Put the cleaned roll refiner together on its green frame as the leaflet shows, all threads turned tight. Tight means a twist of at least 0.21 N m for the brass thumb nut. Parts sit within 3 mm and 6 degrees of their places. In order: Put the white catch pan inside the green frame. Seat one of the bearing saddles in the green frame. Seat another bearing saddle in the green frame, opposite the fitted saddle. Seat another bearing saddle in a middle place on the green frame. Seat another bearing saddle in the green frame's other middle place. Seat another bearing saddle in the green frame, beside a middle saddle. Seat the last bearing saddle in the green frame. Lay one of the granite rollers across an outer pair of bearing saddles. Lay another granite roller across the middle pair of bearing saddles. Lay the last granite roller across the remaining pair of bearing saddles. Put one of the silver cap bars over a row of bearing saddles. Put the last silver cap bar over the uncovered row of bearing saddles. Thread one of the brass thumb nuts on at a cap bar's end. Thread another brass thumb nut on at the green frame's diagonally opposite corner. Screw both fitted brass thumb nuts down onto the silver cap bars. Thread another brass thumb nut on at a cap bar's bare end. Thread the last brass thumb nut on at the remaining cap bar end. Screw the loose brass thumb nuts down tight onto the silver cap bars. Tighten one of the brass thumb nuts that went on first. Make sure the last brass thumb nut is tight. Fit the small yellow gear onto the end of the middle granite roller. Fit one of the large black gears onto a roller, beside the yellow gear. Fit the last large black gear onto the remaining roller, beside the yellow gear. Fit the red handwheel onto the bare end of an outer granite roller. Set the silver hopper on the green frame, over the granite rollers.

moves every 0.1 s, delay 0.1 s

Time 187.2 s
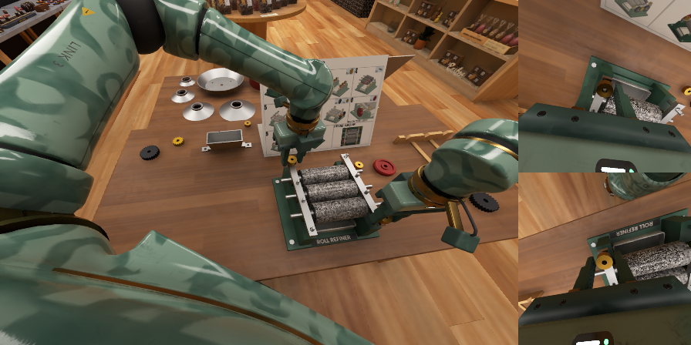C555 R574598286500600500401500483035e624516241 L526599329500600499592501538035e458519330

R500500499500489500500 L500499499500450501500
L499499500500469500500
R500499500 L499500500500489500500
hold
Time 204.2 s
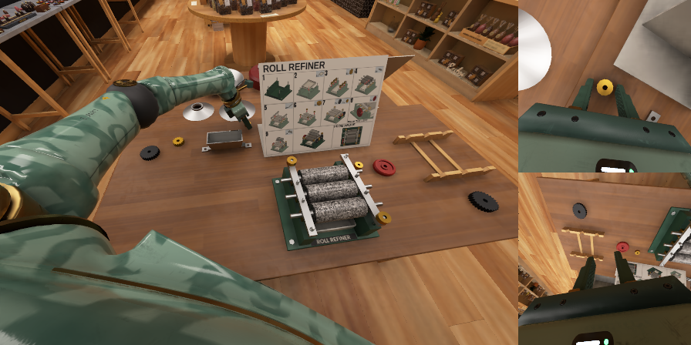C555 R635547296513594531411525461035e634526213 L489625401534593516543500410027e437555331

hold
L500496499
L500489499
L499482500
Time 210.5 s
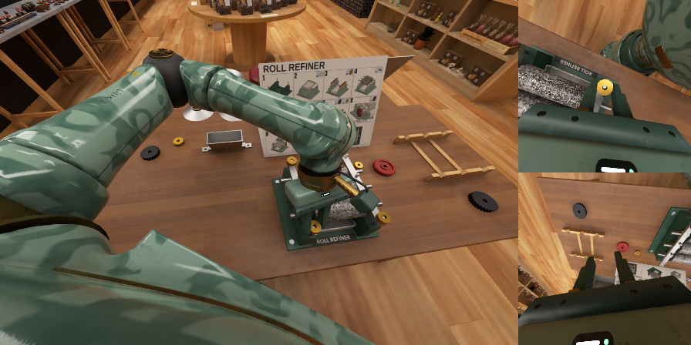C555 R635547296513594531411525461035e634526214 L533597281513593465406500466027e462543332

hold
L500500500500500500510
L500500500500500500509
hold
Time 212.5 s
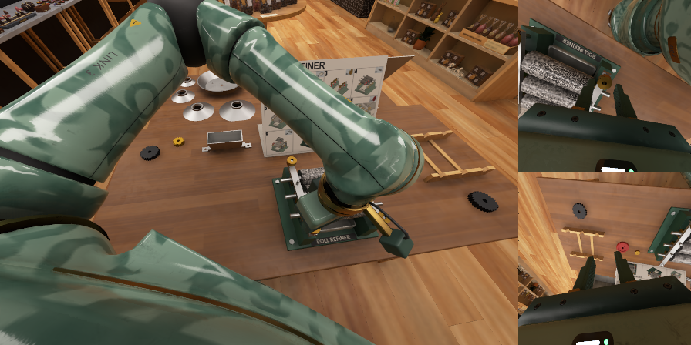C555 R635547296513594531411525461035e634526214 L533593281500600500408500461035e478521325

hold
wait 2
L500505499
L501511499
L501512500
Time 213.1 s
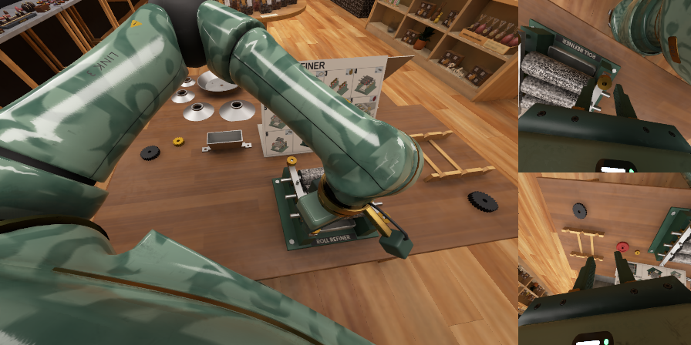C555 R635547296513594531411525461035e634526214 L533594281500600500408500461035e478522325

L500510500
L499505499
L499501499
hold
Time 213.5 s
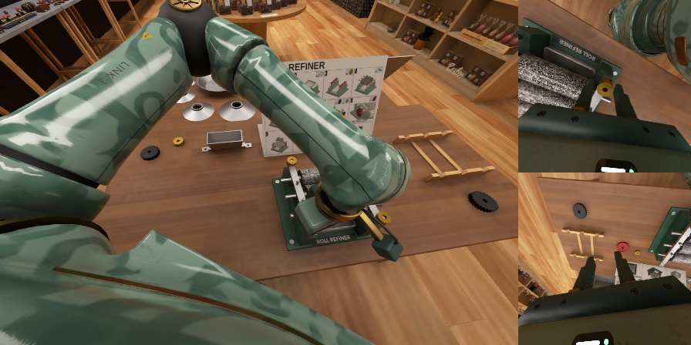C555 R635547296513594531411525461035e634526214 L533598281500600500408500461035e479525325

hold
R493508506500495500500
R486517513499489500500
R481525520497482501500
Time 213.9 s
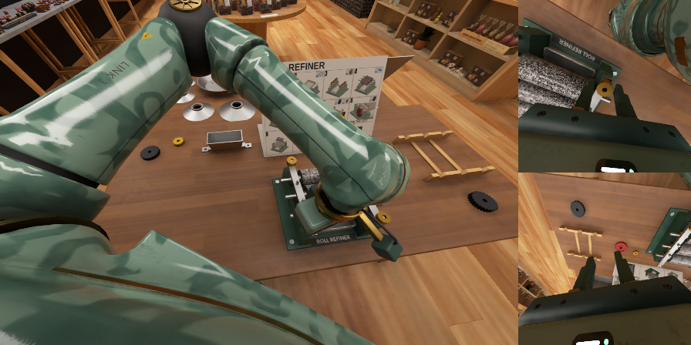C555 R633550298512594531414525456035e635527214 L533598281500600500408500461035e479525325

R477531525496475501500
R474534527495469500500
R473535527495466500500e494507529
R473536527495463500500e491504534
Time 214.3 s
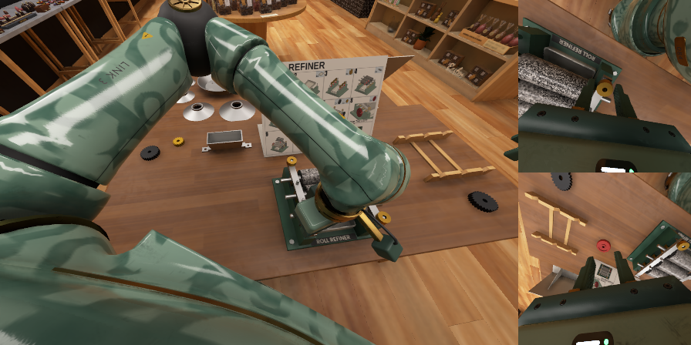C555 R623564309499596526438520424035e633530224 L533598281500600500408500461035e479525325

R473536526494461498500e488506537
R474535526495461497500
R475535527495460496500
R475536527496460495500
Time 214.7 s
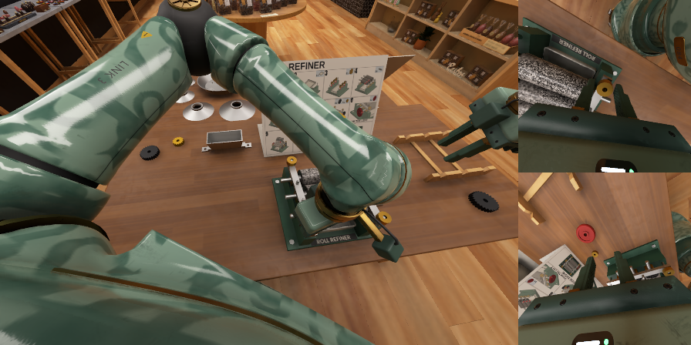C555 R610582322490599512500512401035e626533244 L533598281500600500408500461035e479525325

R476536527497461495500
R476535527497463495500
R477534527498464494500
R477534527500468494500
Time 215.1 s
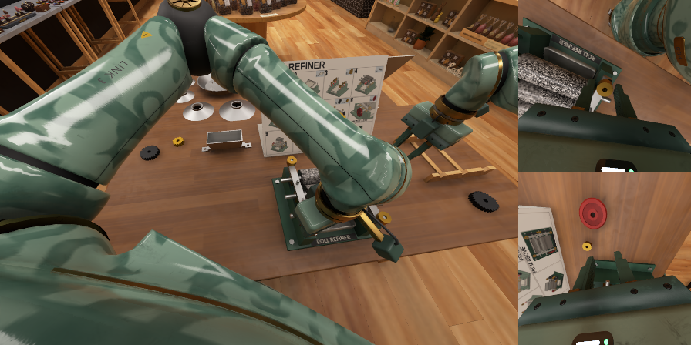C555 R600598334494600501555504416035e613538262 L533598281500600500408500461035e479525325

R479532526501473495500
R483525520500480496500
R488518515500487497500
R494510509501493499500
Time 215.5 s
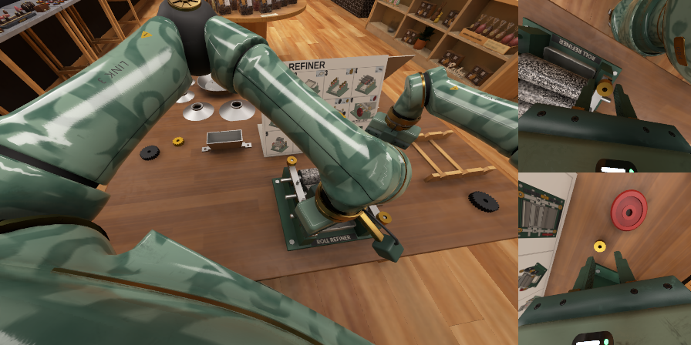C555 R593608343499600499577500436035e602543271 L533598281500600500408500461035e479525325

R497504504501497500500 L500500499
R499501501
hold
hold
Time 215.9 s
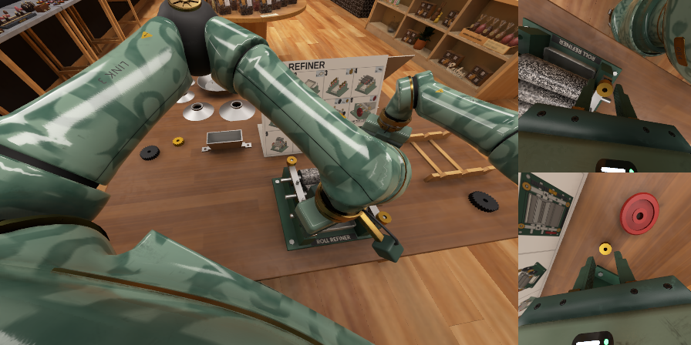C555 R591611345500600500580500440035e597545273 L533598281500600500408500461035e479525325

R500499500
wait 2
R500508499500500499510
R501517498
R501523498
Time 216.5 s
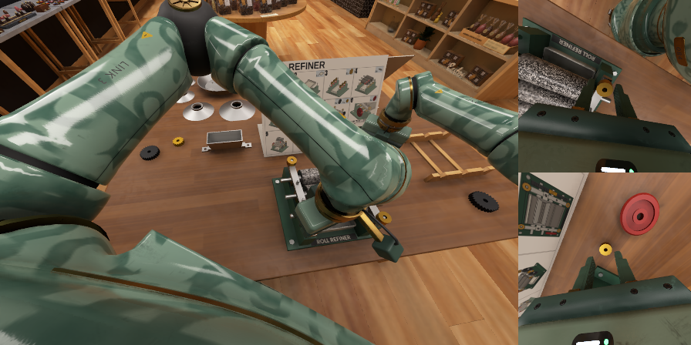C555 R592612345500600500580500440045e597545274 L533598281500600500408500461035e479525325

R500524499
R500520500
R500515500
R499508499
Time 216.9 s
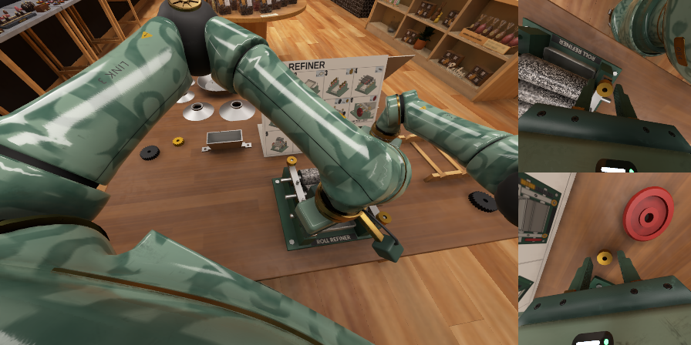C555 R592622345501600500580499440045e595551274 L533598281500600500408500461035e479525325

hold
hold
hold
R500499500501500500460
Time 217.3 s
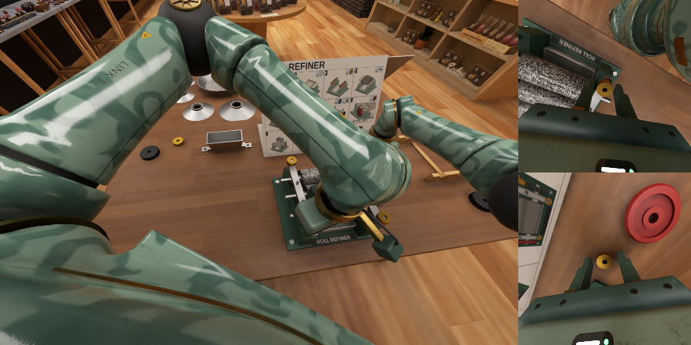C555 R592624344501600500580500440045e595552274 L533598281500600500408500461035e479525325

R500499500501500500460
R500499500500500500469
hold
R499496500
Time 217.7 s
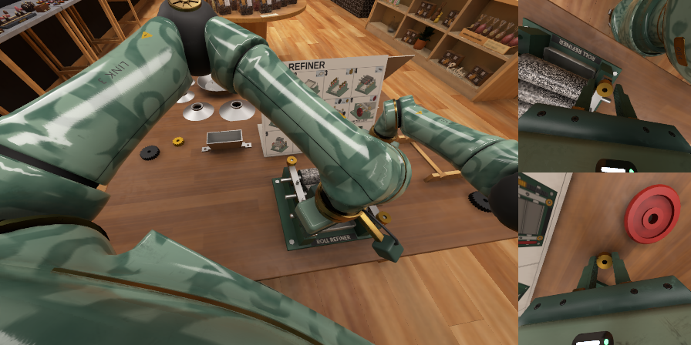C555 R592624345501600501580500440026e595552274 L533598281500600500408500461035e479525325

R500489499
R500482499
R500478499
R500482499
